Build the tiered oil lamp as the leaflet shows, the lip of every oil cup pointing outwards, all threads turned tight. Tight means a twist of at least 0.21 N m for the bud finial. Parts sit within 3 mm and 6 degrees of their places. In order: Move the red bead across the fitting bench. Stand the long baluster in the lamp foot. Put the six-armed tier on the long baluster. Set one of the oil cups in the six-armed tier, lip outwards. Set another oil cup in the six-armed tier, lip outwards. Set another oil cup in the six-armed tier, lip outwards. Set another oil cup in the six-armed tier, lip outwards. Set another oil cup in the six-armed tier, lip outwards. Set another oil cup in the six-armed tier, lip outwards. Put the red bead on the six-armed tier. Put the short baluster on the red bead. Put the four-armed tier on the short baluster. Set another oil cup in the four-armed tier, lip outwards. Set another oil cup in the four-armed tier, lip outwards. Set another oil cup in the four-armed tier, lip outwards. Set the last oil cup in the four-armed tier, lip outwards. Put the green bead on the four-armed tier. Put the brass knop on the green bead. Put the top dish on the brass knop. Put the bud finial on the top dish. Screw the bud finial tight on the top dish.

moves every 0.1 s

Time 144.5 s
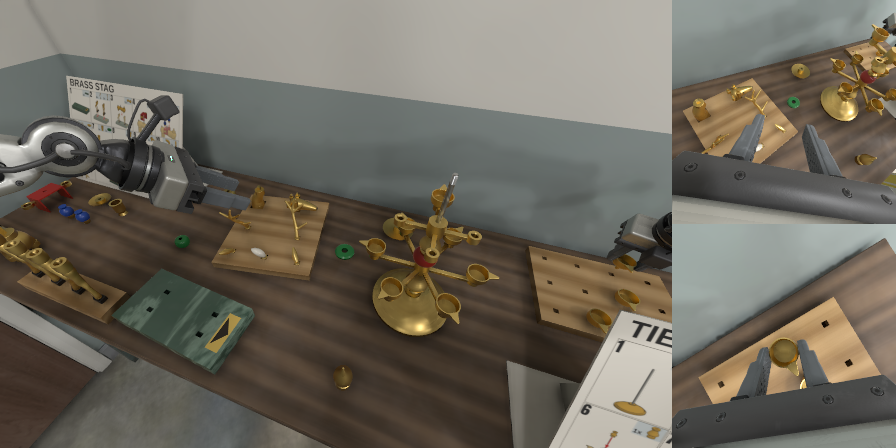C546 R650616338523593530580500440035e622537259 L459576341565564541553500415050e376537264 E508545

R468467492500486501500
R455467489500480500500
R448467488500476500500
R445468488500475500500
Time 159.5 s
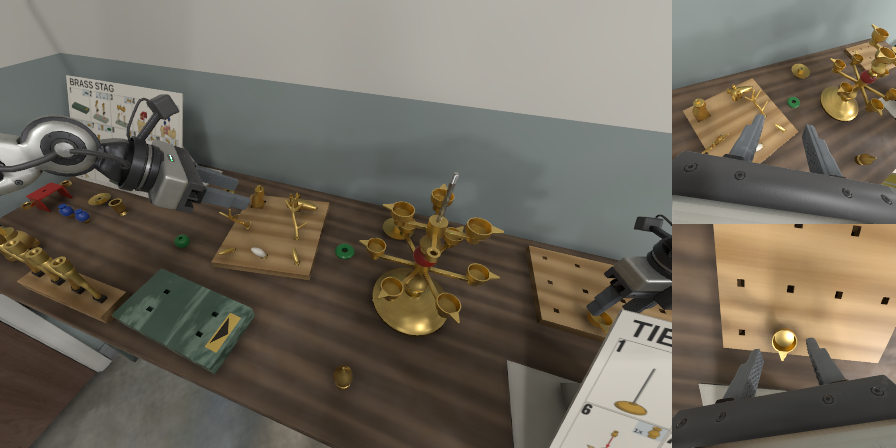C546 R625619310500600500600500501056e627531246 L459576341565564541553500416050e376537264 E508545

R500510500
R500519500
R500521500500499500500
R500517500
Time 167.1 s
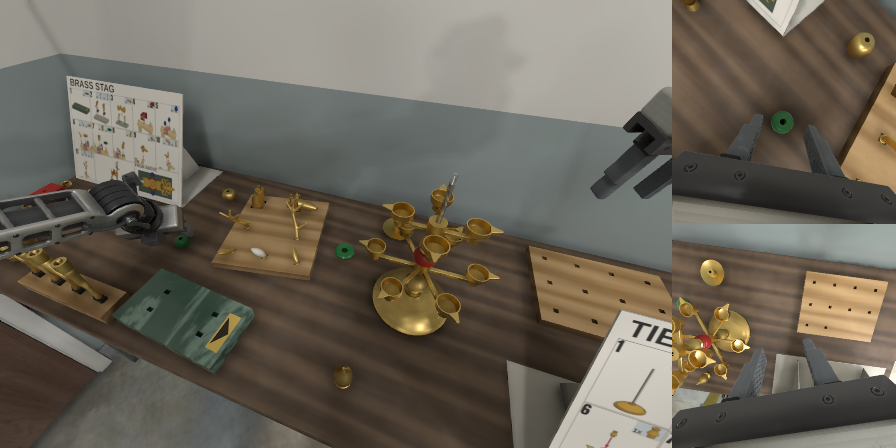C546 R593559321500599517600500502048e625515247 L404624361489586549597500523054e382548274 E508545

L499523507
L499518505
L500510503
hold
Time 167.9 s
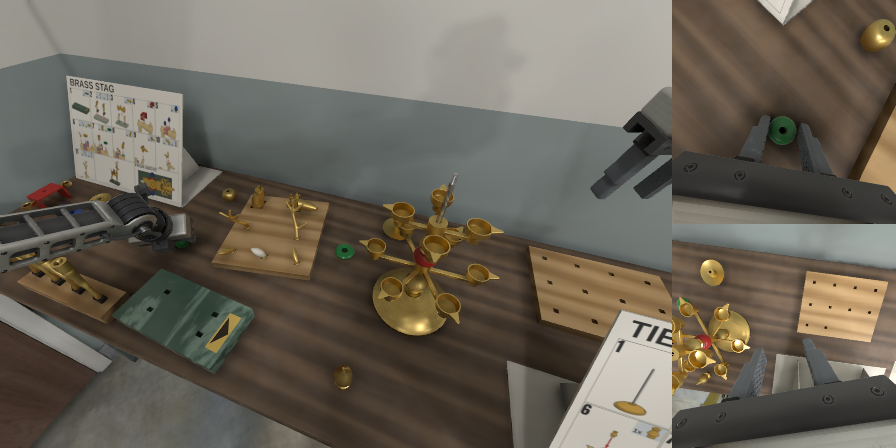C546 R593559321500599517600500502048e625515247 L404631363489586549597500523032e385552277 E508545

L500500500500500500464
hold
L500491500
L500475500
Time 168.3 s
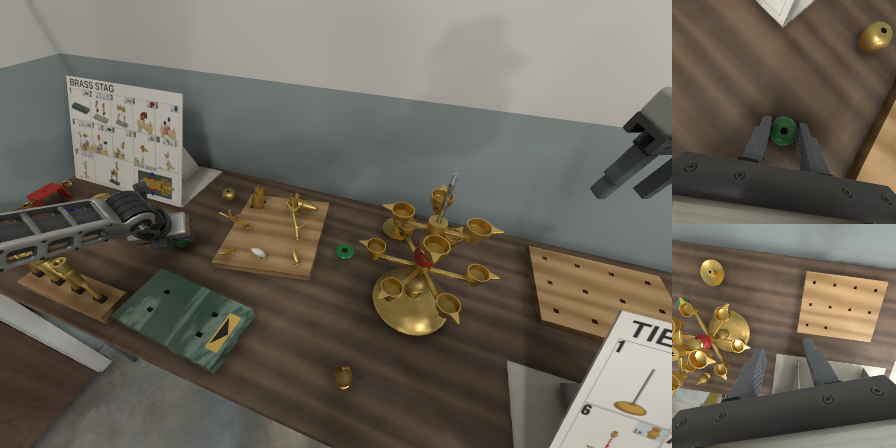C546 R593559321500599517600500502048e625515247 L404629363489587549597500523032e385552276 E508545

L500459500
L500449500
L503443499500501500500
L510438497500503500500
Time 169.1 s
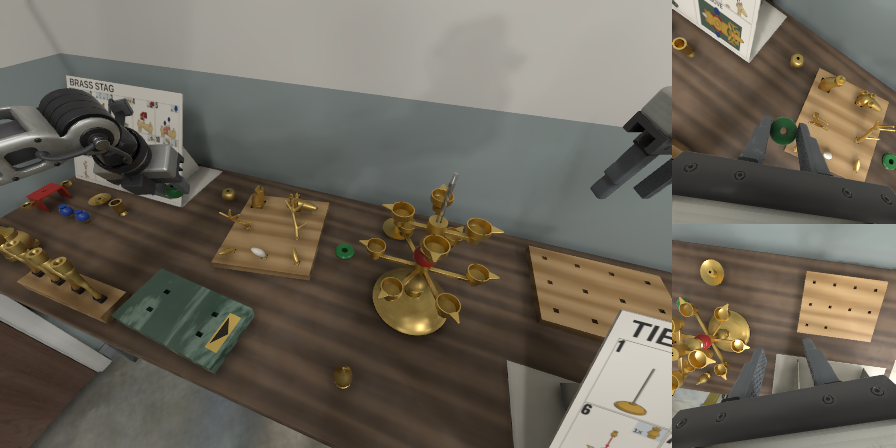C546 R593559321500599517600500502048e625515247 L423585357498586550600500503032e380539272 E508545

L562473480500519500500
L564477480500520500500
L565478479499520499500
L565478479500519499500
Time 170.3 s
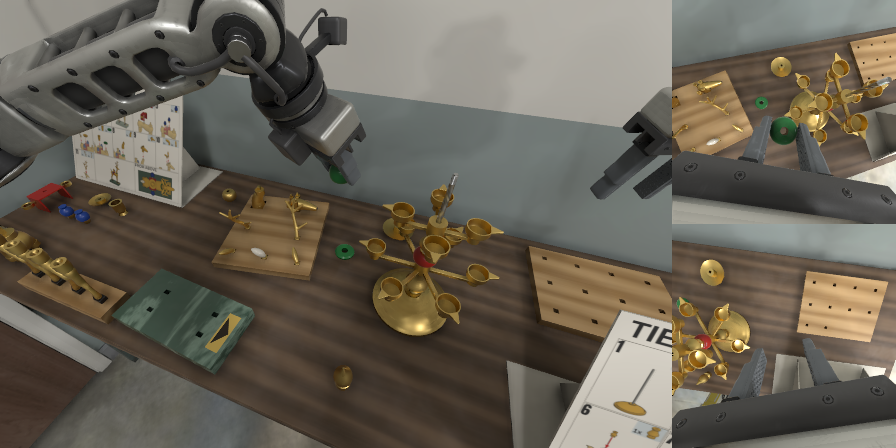C546 R593559321500599517600500502048e625515247 L506556329537587533566500425032e414532306 E508545

L561478478500519500500
L561478478500519499500
L555480480500517499500
L544484483500514499500
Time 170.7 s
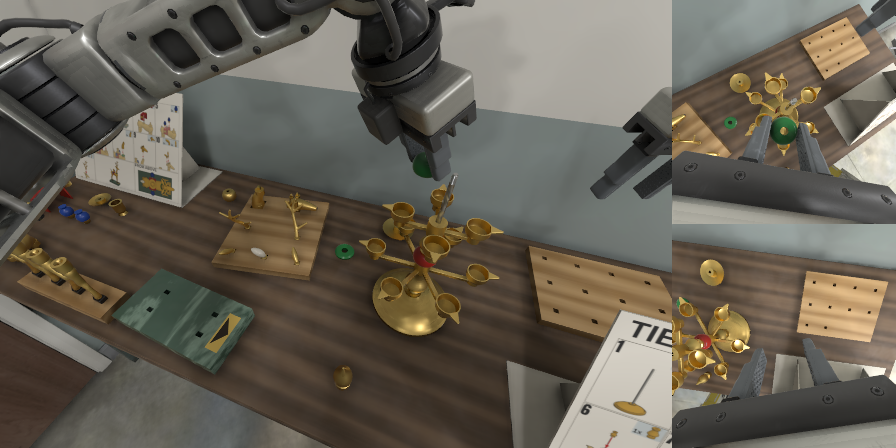C546 R593559321500599517600500502048e625515247 L531548320545587522544500410032e437526312 E508545

L528489489500509499500
L512495496
hold
hold
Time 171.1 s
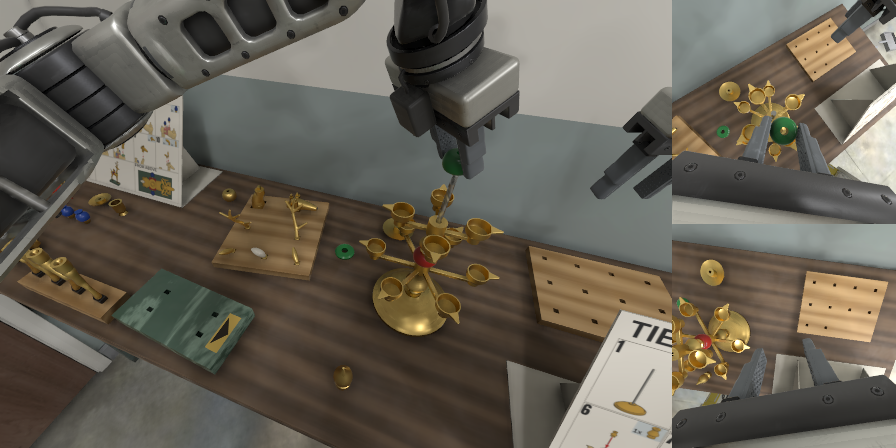C546 R593559321500599517600500502048e625515247 L536546318546586519539500408032e444524312 E508545

hold
hold
hold
L499500499
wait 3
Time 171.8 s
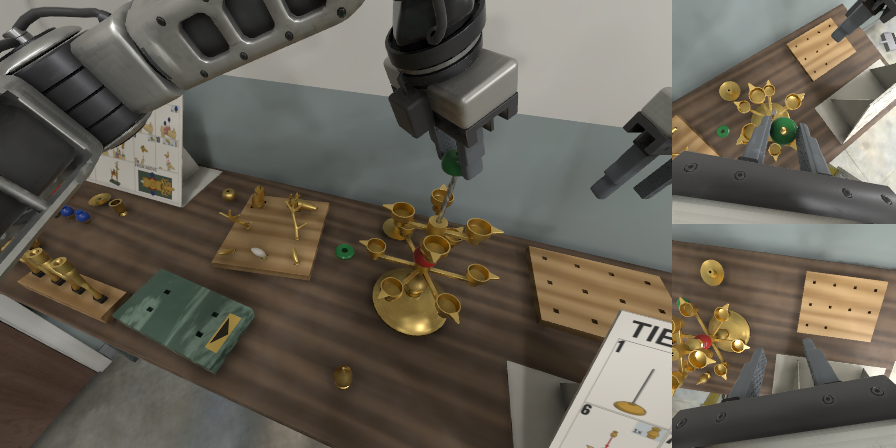C546 R593559321500599517600500502048e625515247 L536546318546586519539500408032e443524312 E508545

L507504510
L512509518
L511512515
L505512508
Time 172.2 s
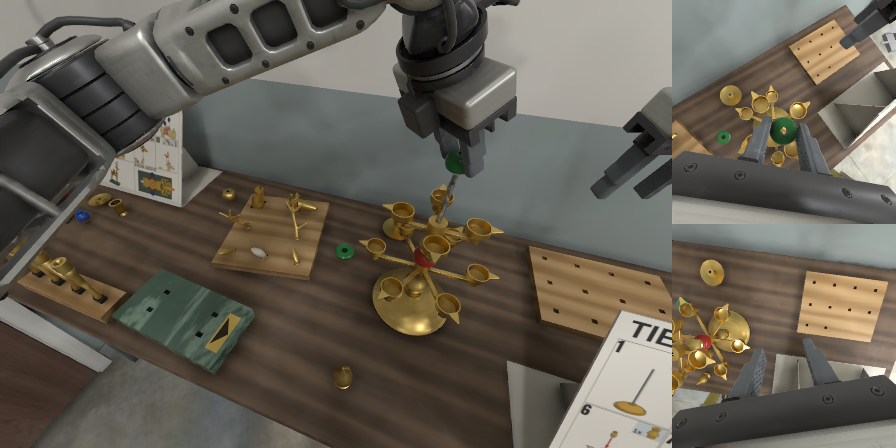C546 R593559321500599517600500502048e625515247 L540549323546587519539499408032e446526313 E508545

L501514502
L500517500
L500526500
L500535500
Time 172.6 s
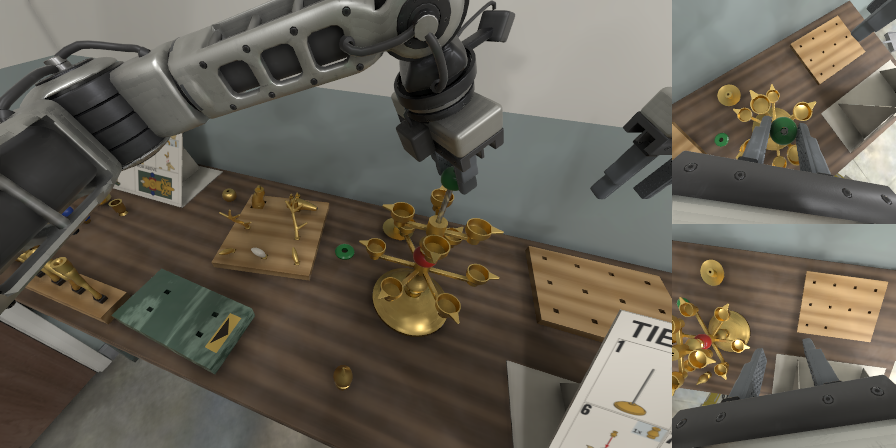C546 R593559321500599517600500502048e625515247 L540558324546586520539500408032e445531313 E508545

L500536500
L500531500
L500523500
L500515500
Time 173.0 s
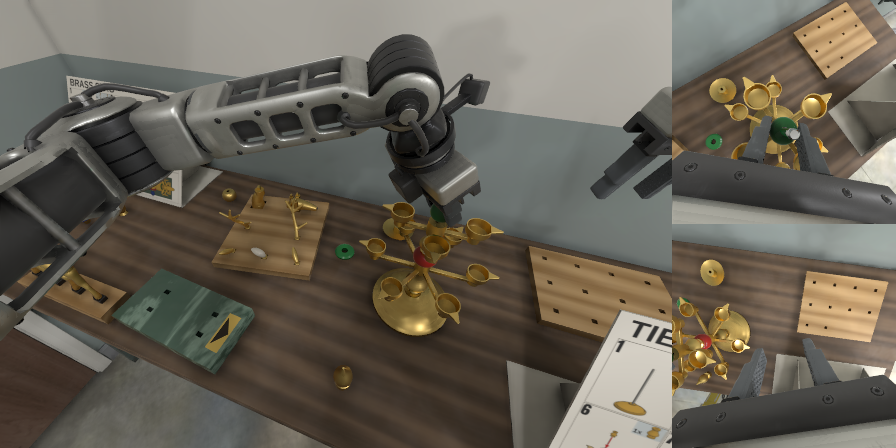C546 R593559321500599517600500502048e625515247 L540571324546586519539499408032e444538313 E508545

L500507500
hold
hold
L500502500500500500528
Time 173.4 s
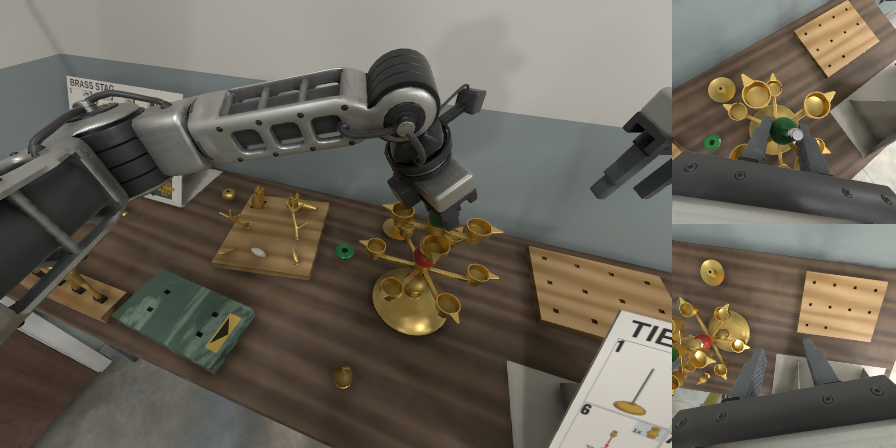C546 R593559321500599517600500502048e625515247 L540573324547586520539500408035e444539313 E508545

hold
hold
hold
L496492498
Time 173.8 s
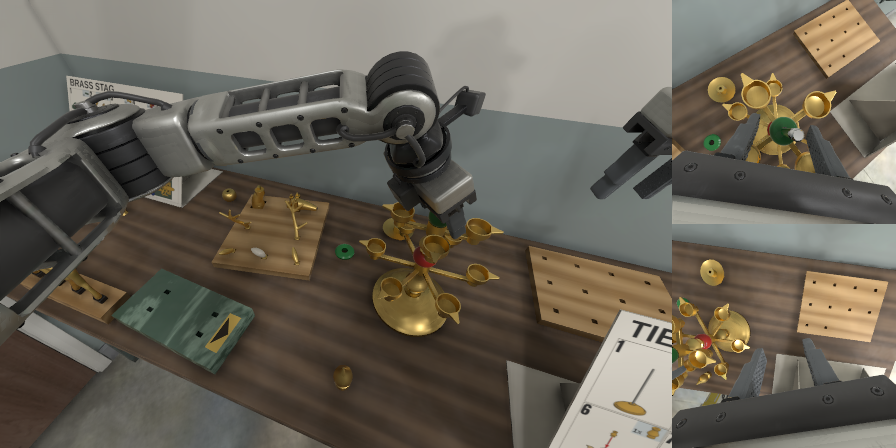C546 R593559321500599517600500502048e625515247 L540573324547586520539500408060e444539312 E508545

L489480495
L480473496500499500500
L471474501500497500500
L461482509500493500500
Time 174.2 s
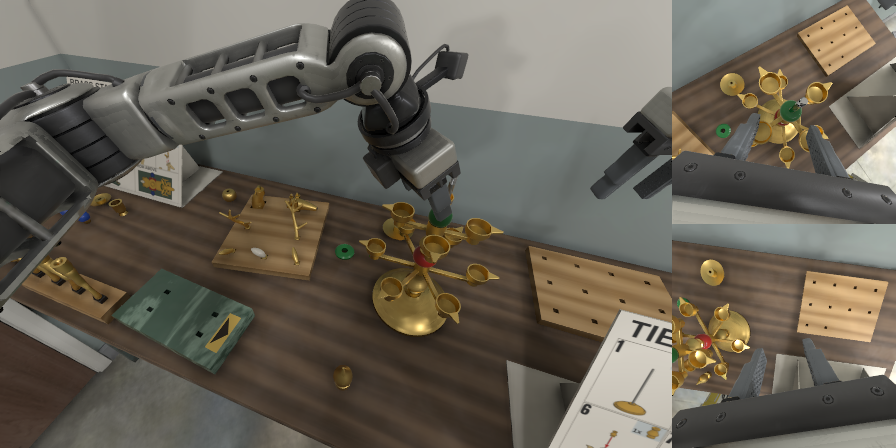C546 R593559321499599517600500502048e625515247 L530562324546586522543500409060e437535312 E508545

L451492517500489499500
L445499523501487498500
L444501525501486499500
L444501524501486499500e454500480
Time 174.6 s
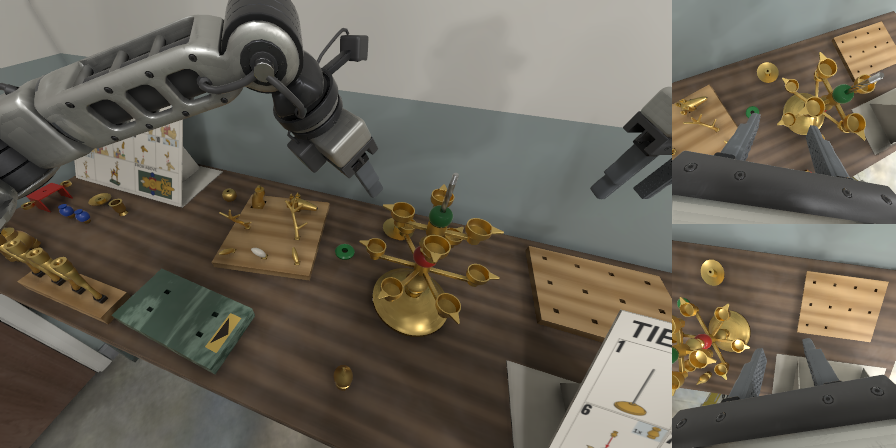C546 R593559321499599517600500502048e625515247 L506561333543585532560500420060e417536307 E508545

L444501524501486499500e456499477
L443501524501486499500
L443501524501486499500
L443501524501486499500
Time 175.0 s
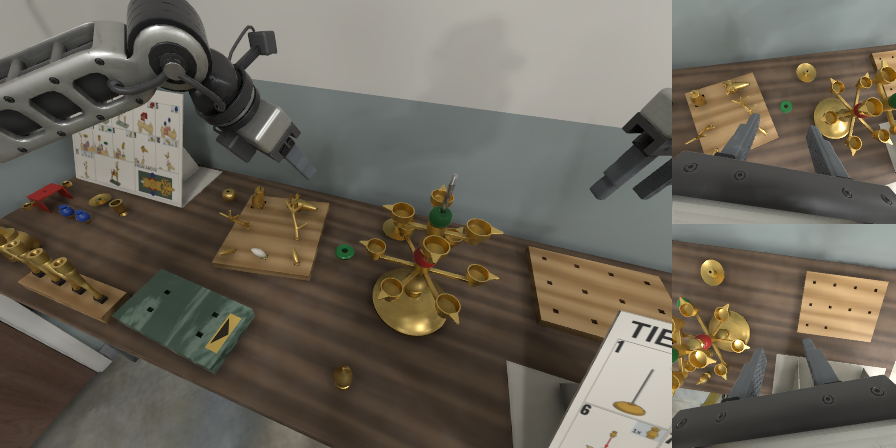C546 R593559321499599517600500502048e625515247 L481562344537583541575500434060e398536296 E508545

L444500524502486499500
L451500521502488500500
L461500516501491500500
L475500510500494500500
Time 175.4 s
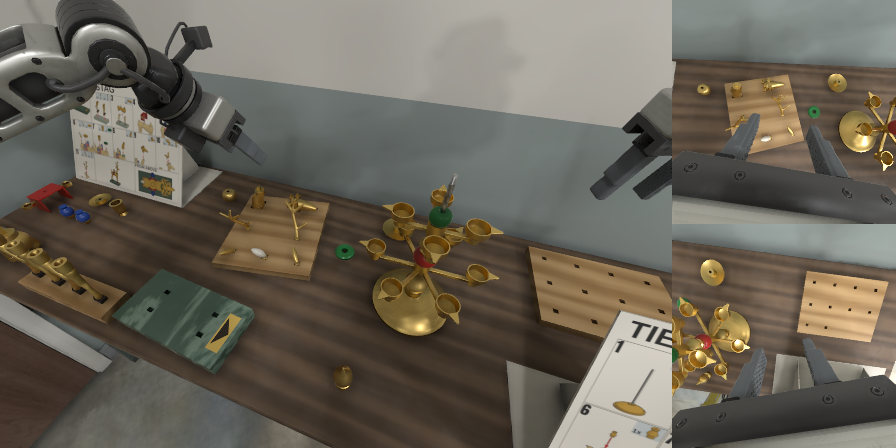C546 R593559321500599517600500502048e625515247 L461562352530582548585500447060e388536285 E508545

L489500505500497500500
hold
hold
hold
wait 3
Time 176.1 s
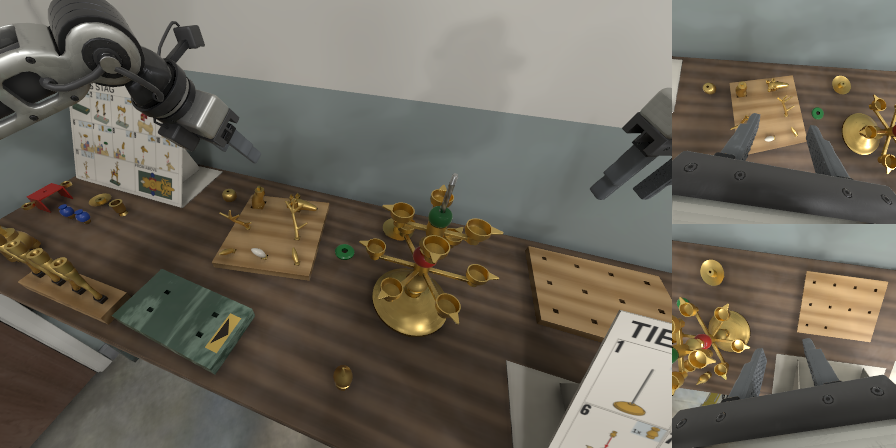C546 R593559321500599517600500502048e625515247 L460562352530582549586500448060e387536284 E508545

L501500500
hold
hold
hold
B500500495
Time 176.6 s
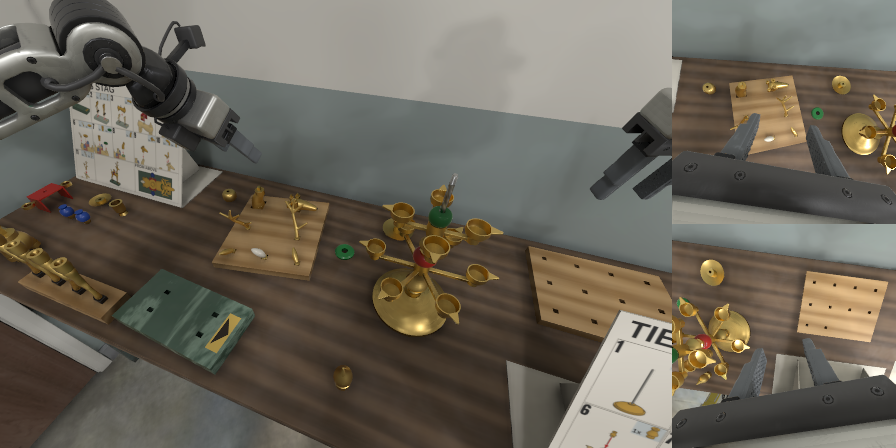C546 R593559321500599517600500502048e625515247 L460562352530582549586500448060e387536284 E508545

B500500481
R501500500 B500500463
R502500499 L502500500 B500500449
B500500445
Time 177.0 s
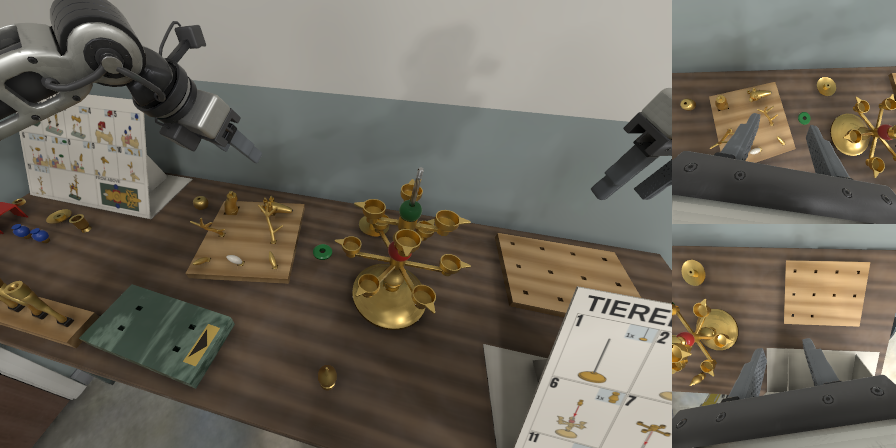C546 R593559320500599517600500502048e624515250 L460562352530582549586500448060e386536282 E508545

B500500450
B500500464
B500500484
R499500501 L498500500
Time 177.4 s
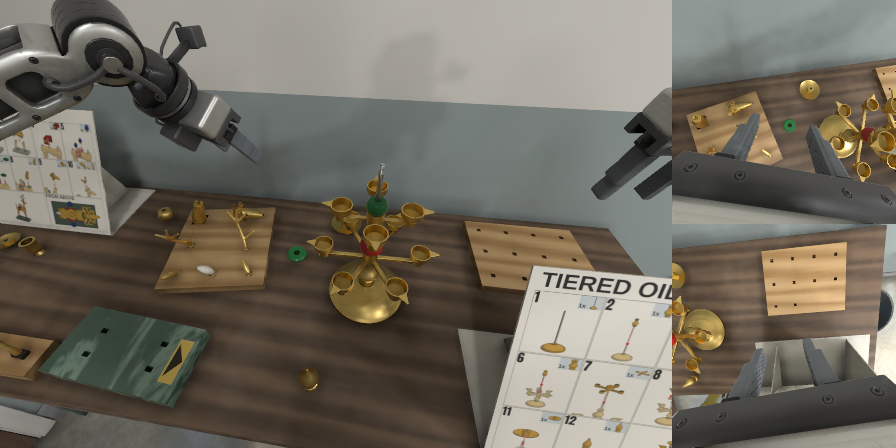C546 R593559320499598517600500502048e625515247 L460562352529582549586500448060e388536285 E508545

hold
hold
hold
L484507506500496500500
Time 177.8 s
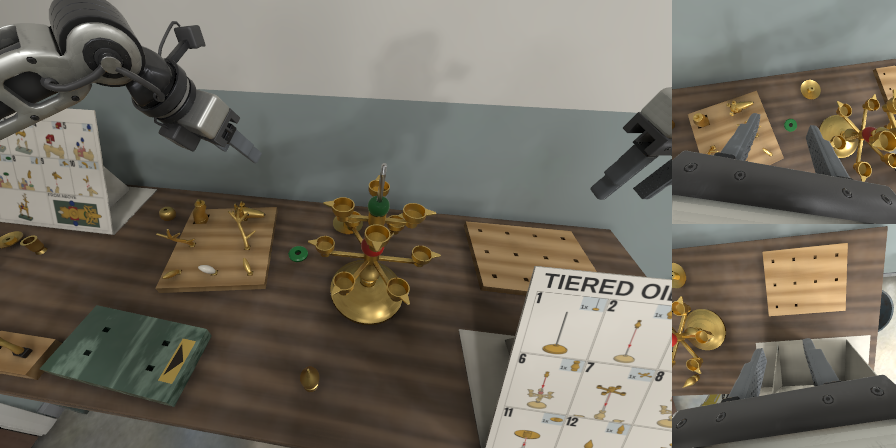C546 R593559321500599517600500502048e625515247 L459562352529582549586500449060e387536285 E508545

L467516514501492499500
L455522518501489499500
L449524521502488500500
L447525522502488500500
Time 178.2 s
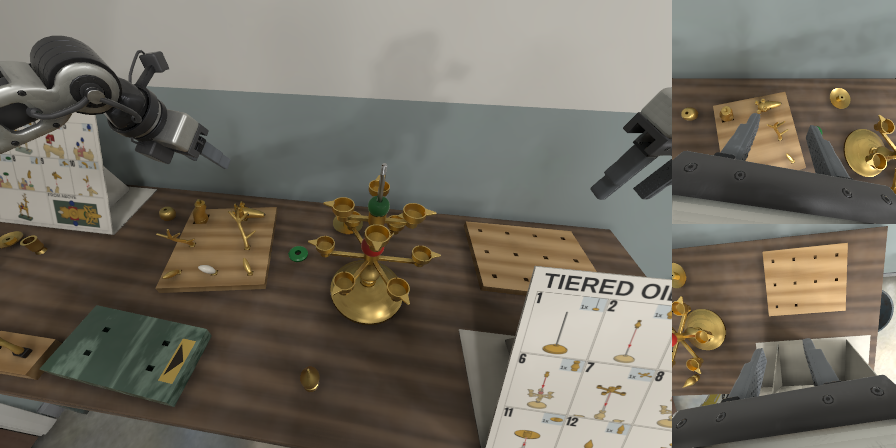C546 R593559321500599517600500502048e625515247 L439572361521581555593500464060e382538277 E508545

L447525521502487499500
L447525521502487499500
L446525521502487500500
L446525521502487500500
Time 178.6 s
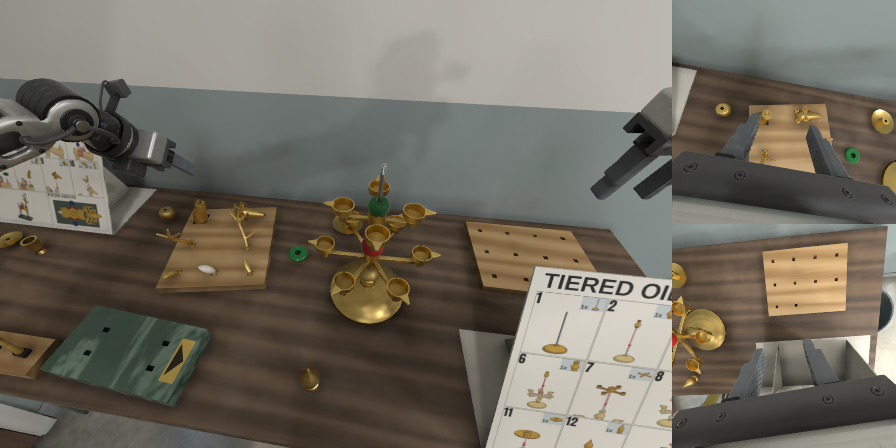C546 R593559321500599517600500502048e625515247 L416583370511579560598500483060e379540272 E508545

L447526521502487500500
L449529521502487500500
L451532520502488500500e505506508
L456537517502489501500
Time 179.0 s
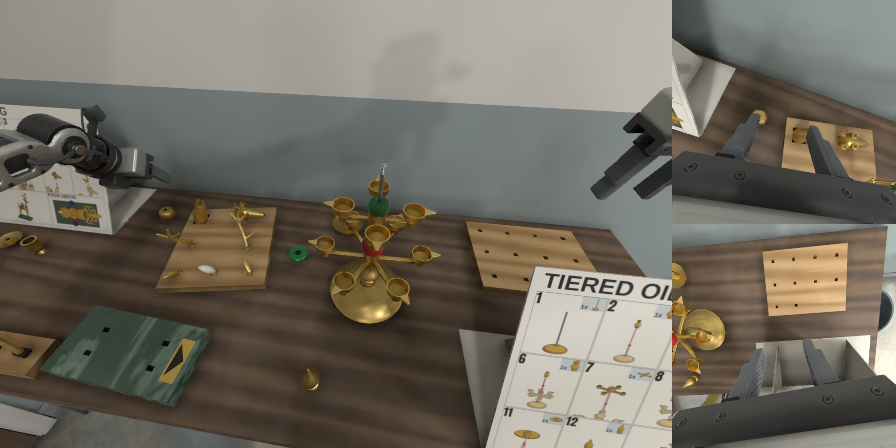C546 R593559321500599517600500502048e625515247 L393597379499578563600500501060e381543273 E508545

L464540514502491501500
L478540509501495500500
L491533504501498500500
L499519501
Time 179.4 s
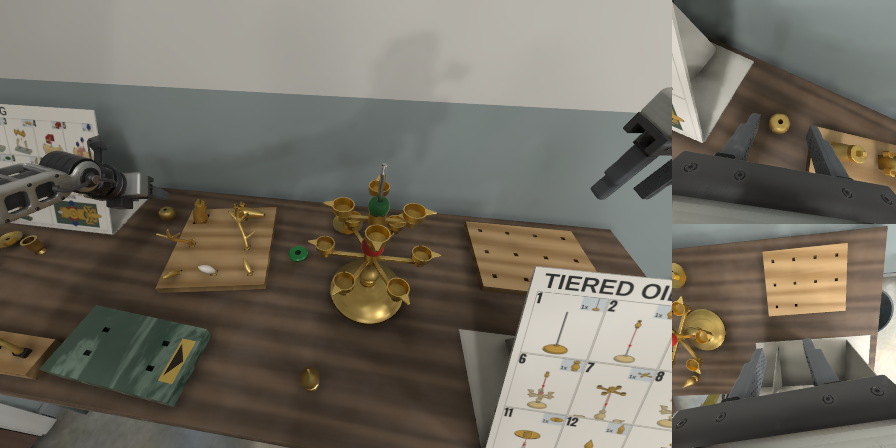C546 R593559321500599517600500502048e625515247 L385612381495577564600500508060e384548277 E508545

hold
hold
L501510502
L501520504
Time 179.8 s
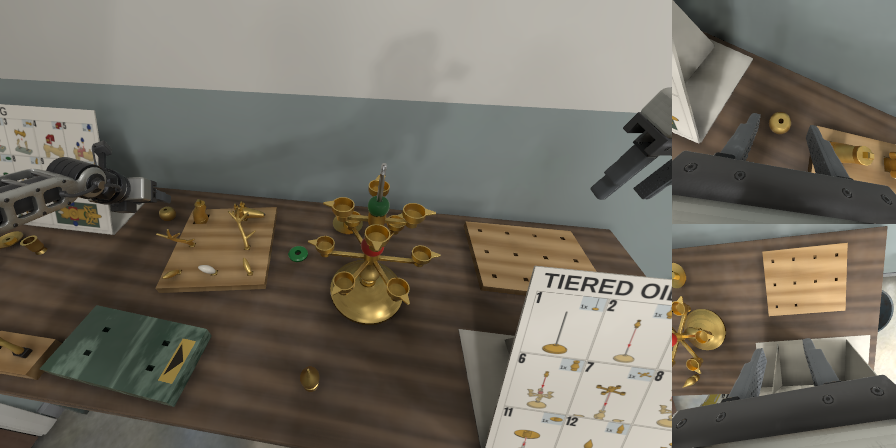C546 R593559321500599517600500502048e625515247 L385615382495577564600500508060e385550278 E508545

L501526506
L499526508
L500524509
L500521510
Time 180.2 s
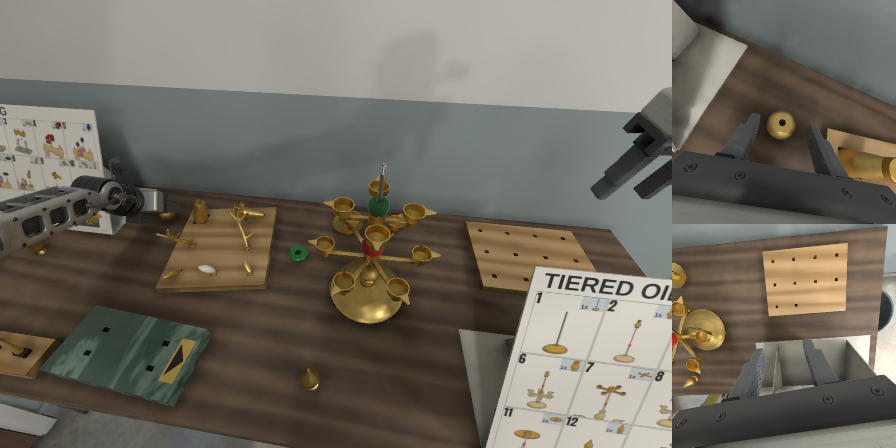C546 R593559321500599517600500502048e625515247 L385626386495577564600500508060e391556283 E508545

L499517509
L499514506
L499508503
L500503501
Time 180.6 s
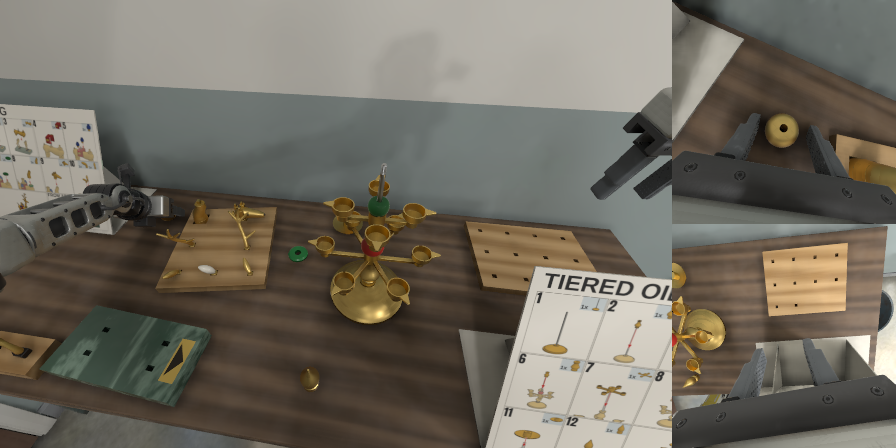C546 R593559321500599517600500502048e625515247 L384631388495577564600500508060e397560287 E508545

hold
hold
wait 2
L499500501
hold
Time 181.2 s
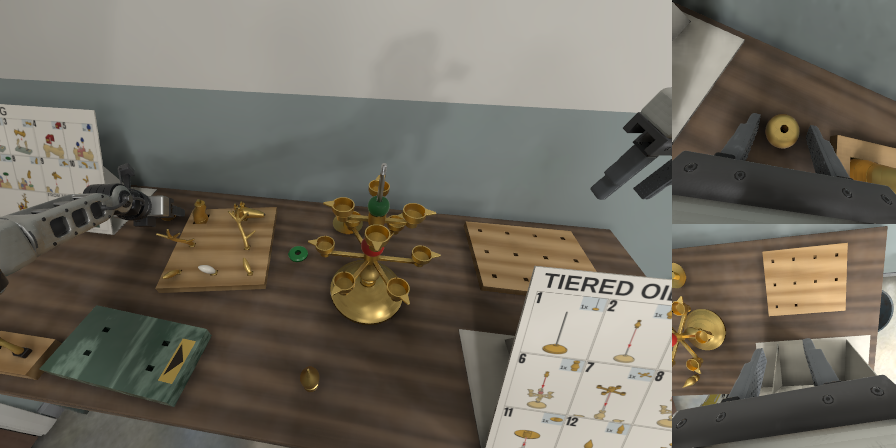C546 R593559321500599517600500502048e625515247 L384631388495577564600500508060e397560287 E508545

hold
hold
L500499500500500500460
L500499500500500500460
